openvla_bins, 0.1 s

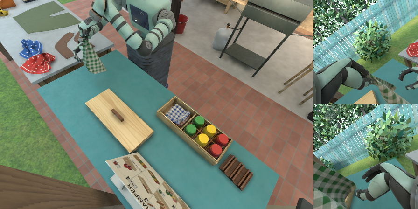R -494 -312 980, 53 83 -15, -84 49 -23, 32, tips 13 17 105, 18 61 105, 3 61 105. L -390 -371 809, -31 50 81, 66 -50 56, 0, tips 13 -35 104, 19 -45 105, 3 -40 104. Base. Camera 1646, 7 -55 -83

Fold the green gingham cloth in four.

130 132 127 126 130 128 101 128 128 128 128 128 128 128 128 128 128 128 128 128 128 128 0 128 128 128 128 128 128 128 128 128 128 128 128
